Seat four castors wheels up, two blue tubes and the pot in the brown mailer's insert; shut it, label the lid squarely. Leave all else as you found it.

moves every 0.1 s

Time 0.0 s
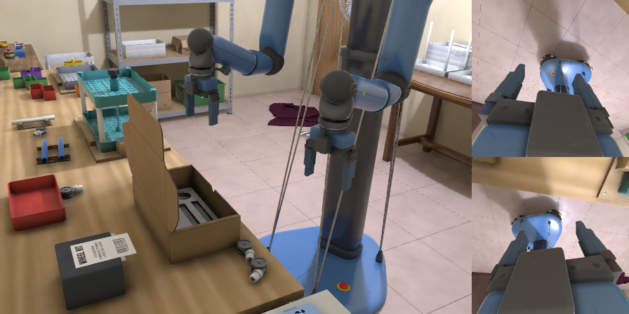C525 R477621569500600500429500570094e532586622 L558629486500600500429500570094e609586545

R500500500500500500466 L500500500500500500466
R495499498499500501500 L496497498499500501500
R487497495498501503500 L489492494497501504500
R476494492496502506500 L479484488495502507500
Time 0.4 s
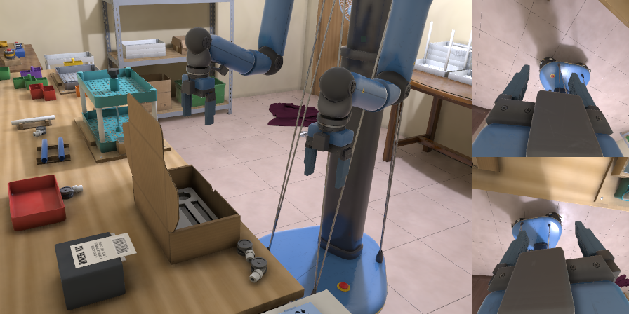C525 R474620567497600498430499571084e531586621 L554626485496600497430499571070e609586545

R465491489495503508500 L470477483493503510500
R458486488495503508500 L465472479492503512500
R455481489496503507500 L462469478491503514500
R456477491498504506500 L463468479490503514500
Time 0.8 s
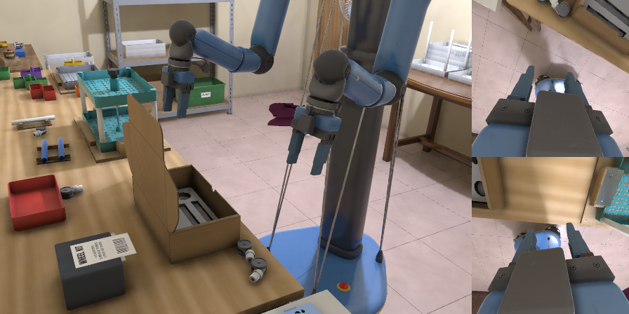C525 R455613562486599492434496575060e523584616 L539614476477596485434496575060e604585540

R458474492499504504500 L466469481491503513500
R460472492499503504500 L472473485493503510500
R460472493500503504500 L481481490495502507500
R459472493500503504500 L490489495497501505500
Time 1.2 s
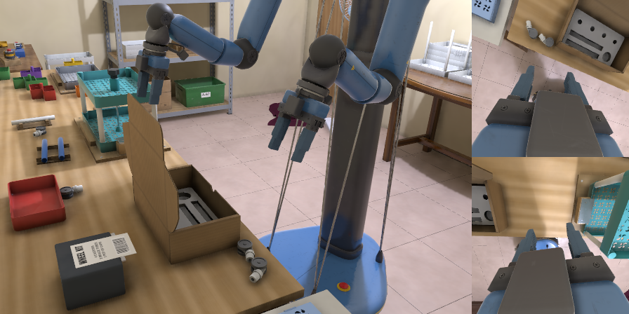C525 R437601559480598492438493578060e509578608 L528604470464590477437494577060e600583536

R459472494499504504500 L497496498
R460471495499504504500
R461469496500503503500
R463468496500503502500
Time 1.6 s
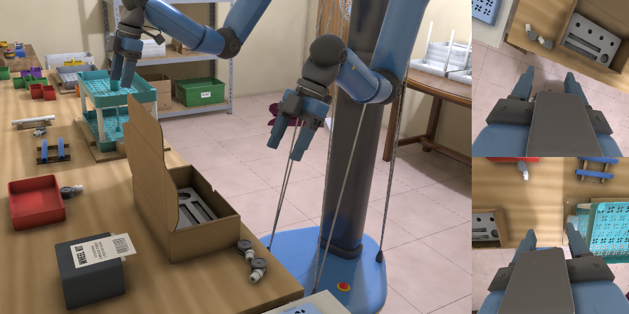C525 R421590557475597493442491581060e495569601 L528603470463590477437494578060e600583536

R464467496500503502500
R465467495500503503500
R468469494499502503500
R475475495499501503500
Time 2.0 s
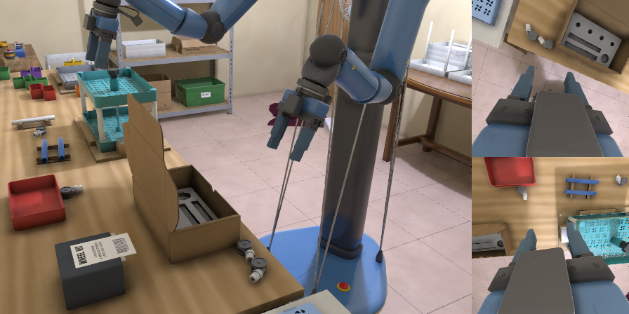C525 R406576555472596493446490583060e483556596 L528603470463590477437494578060e600583536

R482482497500501503500
R490490499
hold
R500499500
hold
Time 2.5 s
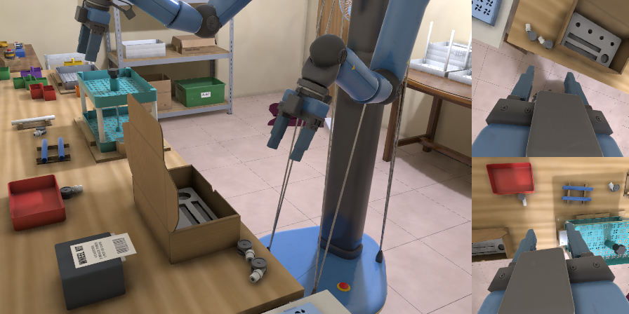C525 R401571554470595494447488584060e480552594 L528603470463590477437494578060e600583536

L500500500500500500486
R504502501501497501500 L500499499498503499500
R509505504502492503500 L501497496496508497500
R517509508505486506500 L503494492493515494500
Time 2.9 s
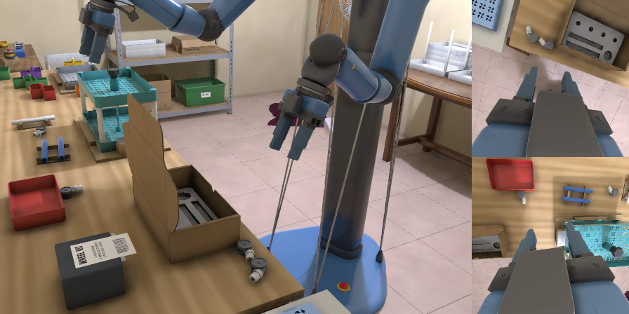C525 R403572555467594493440484579060e482554595 L528603468464590476444499583046e599583536

R525512512508480508500 L504492488490522491500
R531514515510475509500 L504491486488527490500
R534515517512473511500 L505490485487529489500
R536515517512472511500 L505489484487530488500
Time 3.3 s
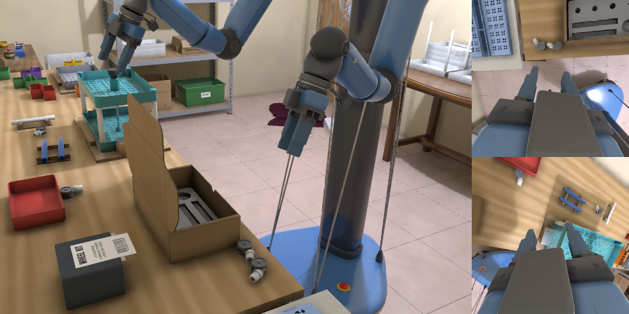C525 R417579562455589493420463547060e496569601 L530599462468591474484522596046e596581531

R537514518513472511500 L505489484487530488500
R538514519513473511500 L505488485488530488500
R538514519513473510500 L506488485488530488500
R539513518514473510500 L505488485488530488500
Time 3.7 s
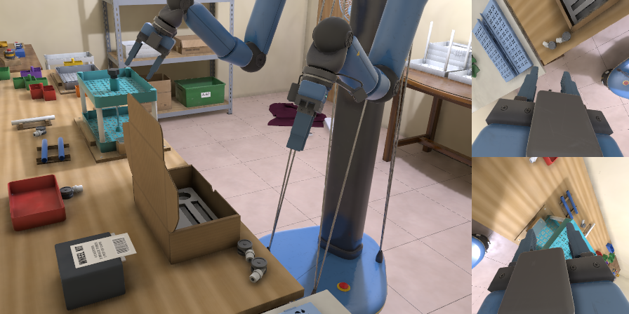C525 R434585570445583489417445502060e516582613 L532594455471591471532538587046e594579526

R540512517515473510500 L505488485489530487500
R538511517514474509500 L506487485489530487500
R536509515513475508500 L506486485489531487500
R530507512511480507500 L506486486490531487500
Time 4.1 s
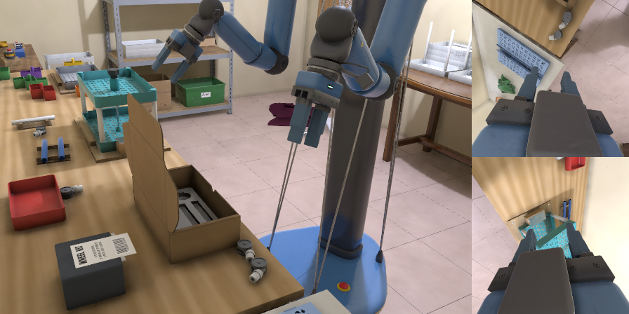C525 R449589576439578484430438464060e536587627 L534589449475591468570540560046e591576521

R521504508508486505500 L505486486490530487500
R511502504505492503500 L505486485490530486500
L505485485490530486500
L505486486491529486500
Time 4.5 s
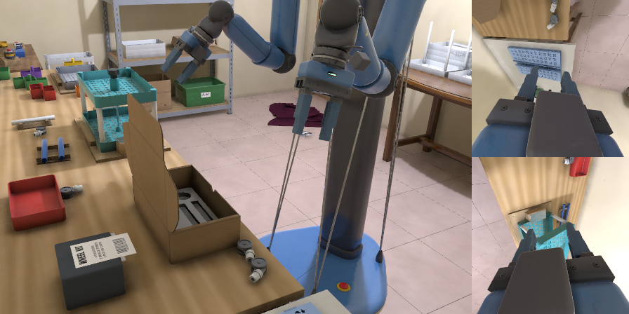C525 R455590578438576482440438450060e543587633 L537582442479591465596526510046e589573516

R500500500 L506486487492528487500
L505488490493523489500
L504490493495517492500
L502494497497510495500
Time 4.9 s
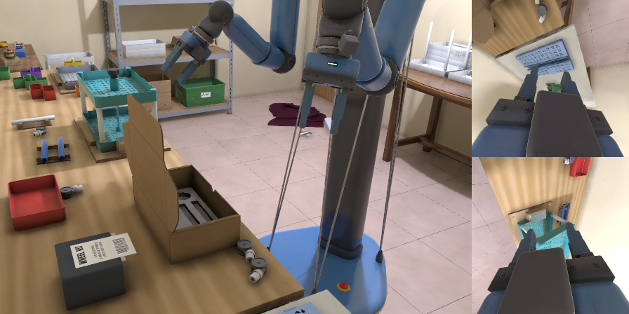C525 R455590578438576482439438450060e543587633 L539577438481591463597511478046e587570513

hold
L500500500
hold
hold
R500497500 L500497500
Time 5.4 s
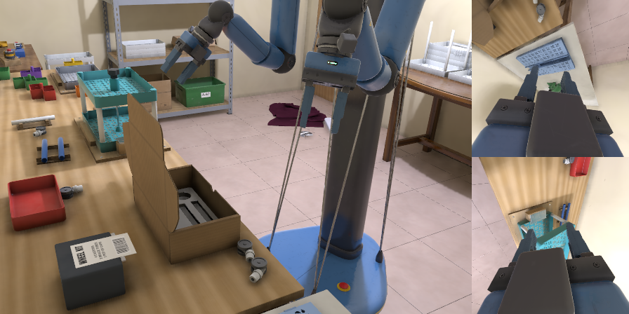C525 R455590578438576482439438450060e543587633 L539577438482591463597510477046e587570512

R500490500e499491499 L500490500e500490499
R500482500e500482500 L500481500e500482500
R500477501e499478499 L500476500e500477499
R501476501e498479498 L500476501e499478499
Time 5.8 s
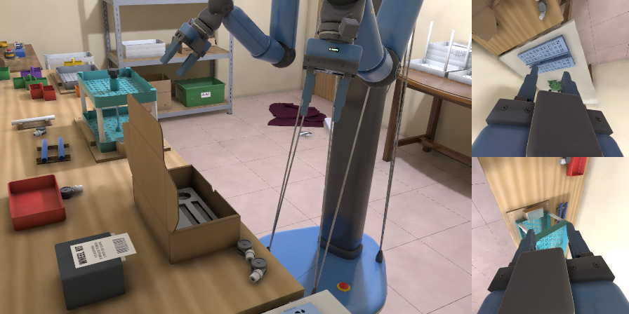C525 R455583578438576482439438450060e543581633 L538570438481591463597510477046e587564512

R500477500e499480499 L500478501e500479499
R500483500e501480501 L500483500e501481501
R500492500e503485503 L500492500e502487502
hold
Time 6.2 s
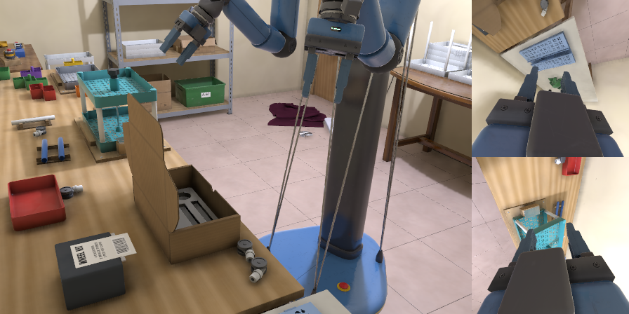C525 R455576578438576482439438450060e543573633 L538562438482591463597510477046e587556512

hold
R500499500 L500499500
hold
hold
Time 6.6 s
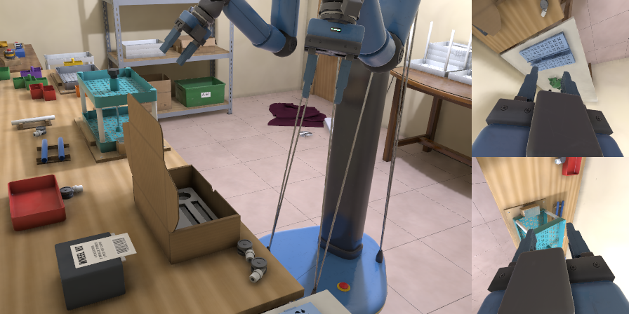C525 R455576578438576482439438450060e543573633 L538563438482591463597510477046e587556512

B502500497
B505499491
B510499483
B514498476
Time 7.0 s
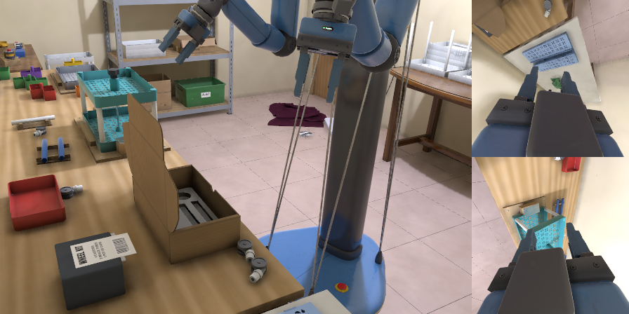C525 R453575581437576483438438452060e542573633 L533562438480591463596510474046e583556511

B518498470
B522497463
B526496457
B528495452
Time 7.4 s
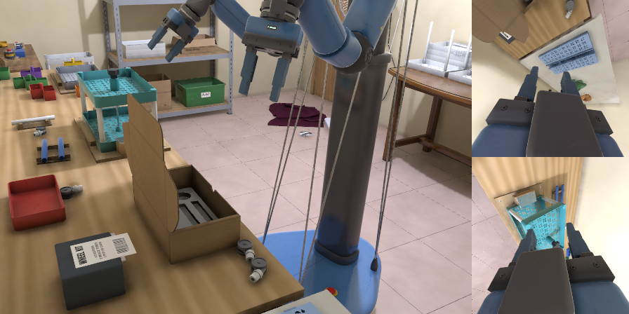C525 R443576591436576490433438459060e538573633 L506562440476591466593510464046e565556507

B530495448
B532495444
B534495441
B535494440
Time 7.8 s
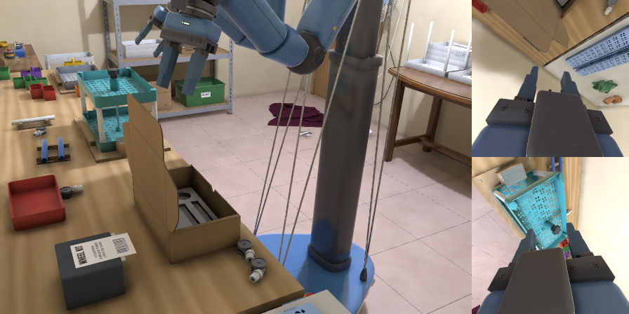C525 R430576609435576501427438471060e531573634 L467562449471591470585510448046e536556506

B536494439
B536494439
B535495440
B534495442
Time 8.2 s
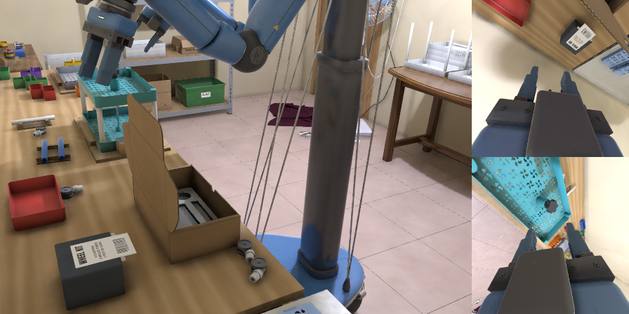C525 R419576630437576513423438485060e523573636 L426563467466591476574510433046e505556509

B532495444
B530495448
B527495453
B524496458
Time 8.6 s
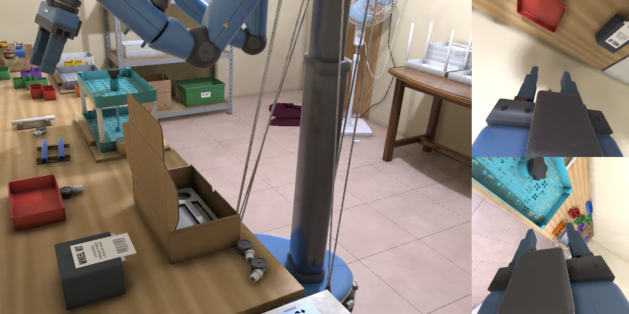C525 R414576650440576523421438498060e518573640 L395563488463591482562510422046e479556517

B521497464
B518498470
B513499477
B509499484
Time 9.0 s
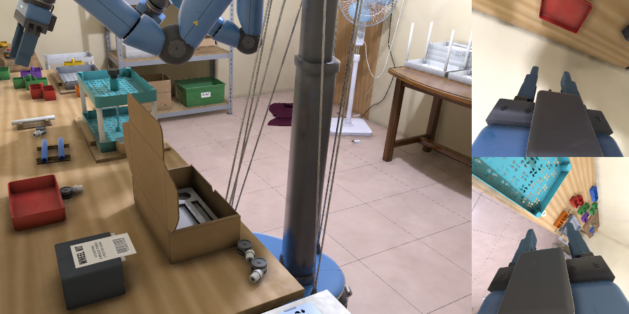C525 R412576663442576529421438505060e515573642 L377563503461591485555510417046e464556524

B505500492
hold
hold
hold
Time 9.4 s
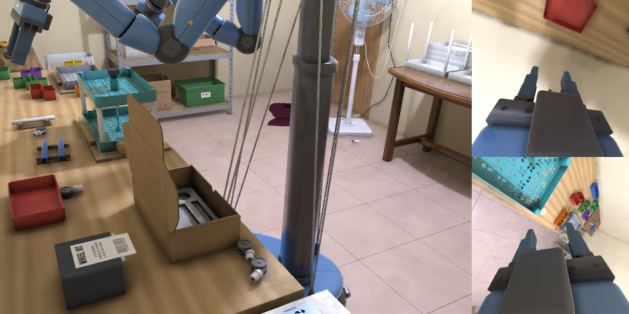C525 R413576664443576530422438506060e514573642 L375562505461591486554510416046e462556525

hold
hold
hold
L501508501500500499500
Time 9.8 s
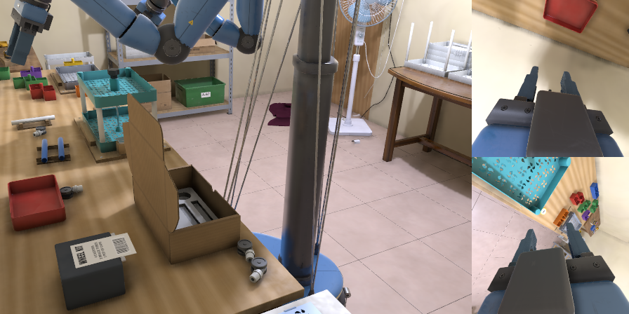C525 R413576664443576530422438506060e514573642 L375562505461591486553510416046e462556525

L504518502500500498500
L506529503500501497500
L508539504500501496500
L510545505500501496500
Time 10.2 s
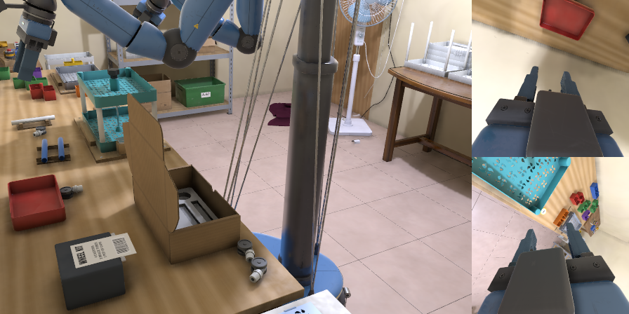C525 R413576664442576530422438506060e514573642 L378575506465593486553508416046e467559526

L511547506500502496500
L512548506500502496500
L513547506500501496500
L514547507500501496500
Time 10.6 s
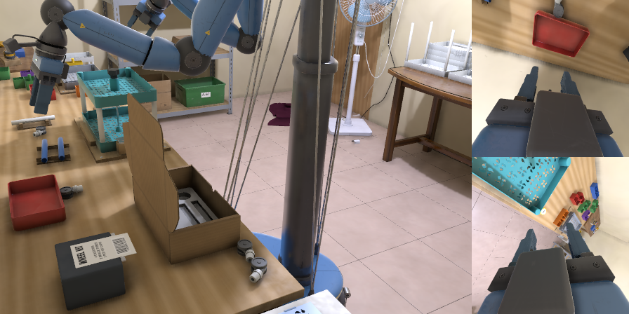C525 R413576664443576530422438506060e514573642 L383596509471595487552504414046e476564528

L515546507500502497500
L516546507500502497500
L517545507500502497500
L516542507500502497500
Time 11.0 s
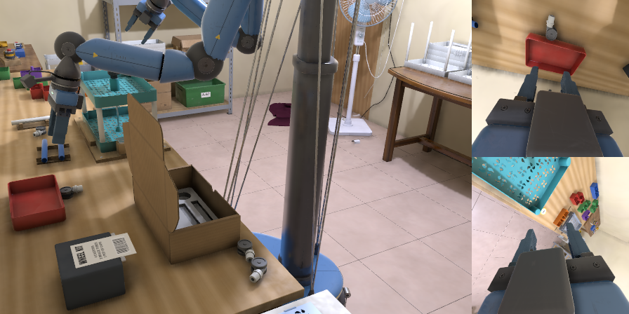C525 R413576664443576530422438506060e514573642 L390617512475596488549501413046e483567530

L515538507500502498500
L512528505500502499500
L509518503
L504508502
